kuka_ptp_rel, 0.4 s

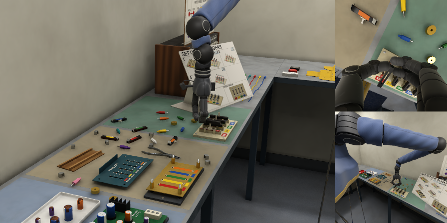R joints 68 77 -102 118 -62 -19 -139, 485 -505 906, 0 1 -100, -9 -100 -1, 2, tips 0 -14 159, 15 7 158, -15 14 161. Torso joints 925. Base. Camera 902 998 1465, -18 -93 -32, -98 18 2

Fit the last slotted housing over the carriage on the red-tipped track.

PTP_REL {A1 -0.98, A2 -0.49, A3 -0.26, A4 -0.87, A5 1.35, A6 -0.58, A7 -0.85}
GRIP(0.5)
